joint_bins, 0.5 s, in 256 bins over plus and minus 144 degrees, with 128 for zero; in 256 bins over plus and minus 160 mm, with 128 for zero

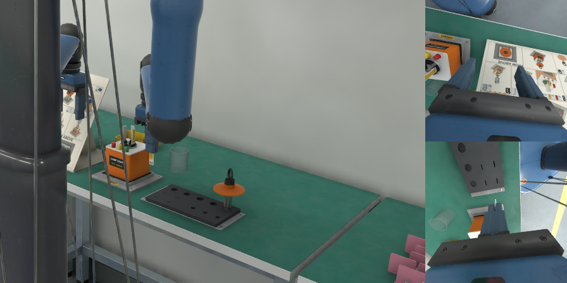R joints -43 -2 106 0 -104 -45, 329 17 150, 1 0 -100, -100 3 -1, 2. L joints 24 -12 121 0 -109 -26, 331 327 181, 0 0 -100, 3 100 0, 79. Torso joints 832. Base. Camera -966 -957 765, 80 49 -34, 54 -84 7

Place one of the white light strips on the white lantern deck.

123 142 117 128 125 133 1 128 128 128 128 128 128 216 128 128 128 128
